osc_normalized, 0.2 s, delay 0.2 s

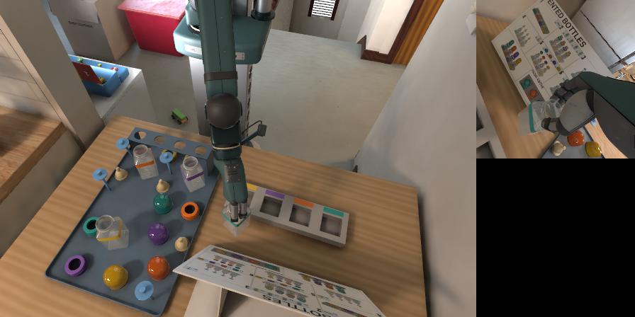R 659 246 185, -1 1 -100, 94 34 0, 34, tips 14 22 124, 22 72 125, 4 71 125. Base. Camera 983 313 812, -59 -12 -80, -23 97 2

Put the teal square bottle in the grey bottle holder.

[-0.079, 0.284, -0.007, -0.005, 0.002, 0.112, 0.60, 0.000, 0.000, 0.000, 0.000, 0.000, 0.000, 0.000, 0.000, 0.000, 0.000, 0.000, 0.000]
